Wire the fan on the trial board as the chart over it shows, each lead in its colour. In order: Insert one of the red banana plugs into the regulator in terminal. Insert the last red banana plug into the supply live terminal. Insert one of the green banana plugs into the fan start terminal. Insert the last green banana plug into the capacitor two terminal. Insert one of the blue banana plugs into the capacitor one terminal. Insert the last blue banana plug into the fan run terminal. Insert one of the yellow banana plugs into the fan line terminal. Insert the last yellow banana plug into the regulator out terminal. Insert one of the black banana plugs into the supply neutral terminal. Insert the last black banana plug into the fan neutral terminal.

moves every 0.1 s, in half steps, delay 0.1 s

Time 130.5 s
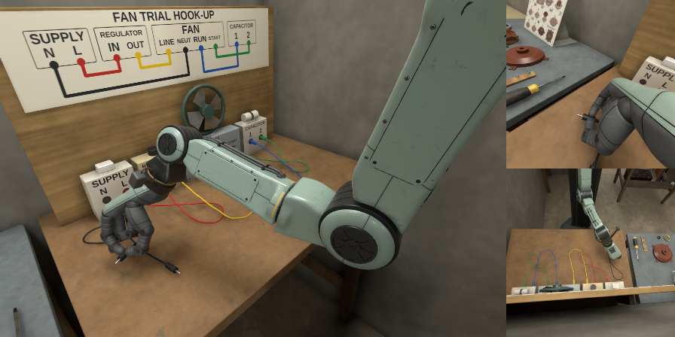C529 R429604352494591458409512540000t523541628i525566630m508554576r487552567e534563322

R492496519499536497500
R493496517499536497500
R492498516499536497500
R492498516498536496500
R492496516497536498500
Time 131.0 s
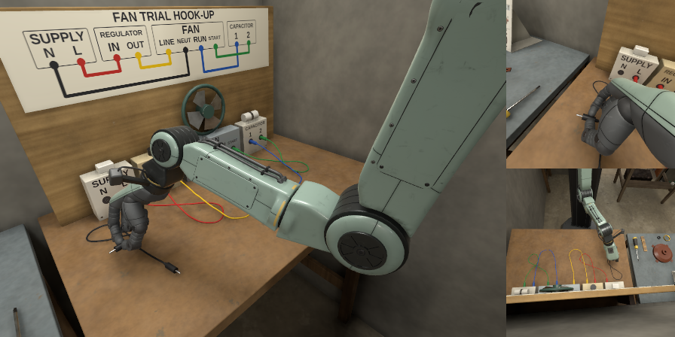C529 R426603357482590461429516568000t523541629i526566631m508554576r487552567e535563320

R492496519498536499500
R492498519497536498500
R490498518497536498500
R490496518497536498500
R492496516497536498500
